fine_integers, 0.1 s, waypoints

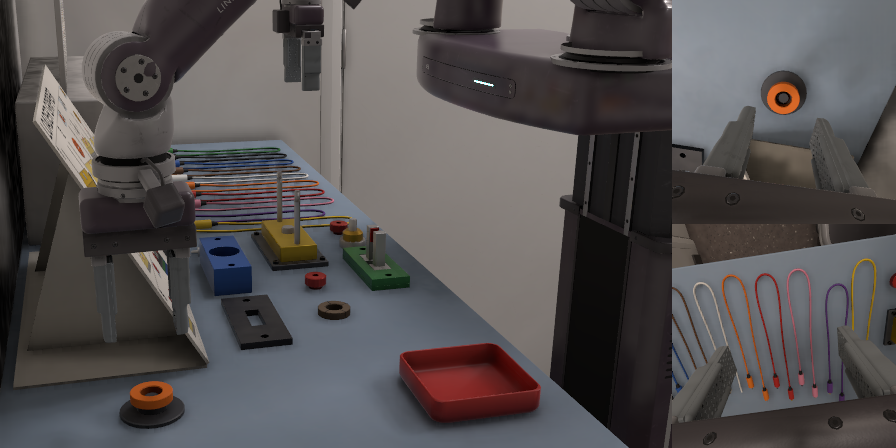R 234 -412 1059, 0 0 -100, 0 100 0, 94. L 589 263 943, -1 0 -100, 100 -5 -1, 52. Base. Camera 671 1015 1264, -32 -90 -29, -94 33 1
23449,-41241,105910,2,-31402,1,9400,58893,26330,94269,-22638,-21612,119,5204,0,0,0

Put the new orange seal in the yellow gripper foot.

23468,-41242,105898,1,-31406,6,9400,58913,26183,91432,-22694,-21682,-60,5203,45,59,-6
